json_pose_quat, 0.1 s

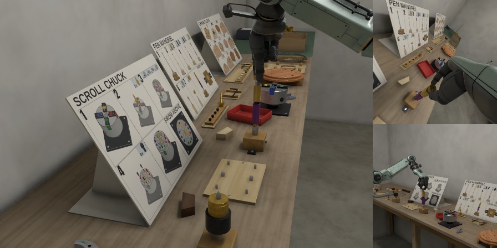R 564 -347 221, 0 -1 -100, -20 -98 1, 8, tips 16 35 149, 24 71 150, 8 54 83, -13 50 75. Base. Camera 767 598 468, -1 -92 -38, -100 2 -2
{"arm": {"position": [0.564, -0.347, 0.221], "rotation": [0.003, 0.995, -0.100, -0.001], "gripper": 0.008, "thumb": [0.016, 0.035, 0.149], "index": [0.024, 0.071, 0.150], "middle": [0.008, 0.054, 0.083], "ring": [-0.013, 0.050, 0.075]}, "base": [0.000, 0.000, 0.000]}

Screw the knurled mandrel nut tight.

{"arm": {"gripper": 0.007, "thumb": [0.019, 0.034, 0.148], "index": [0.021, 0.074, 0.150]}}
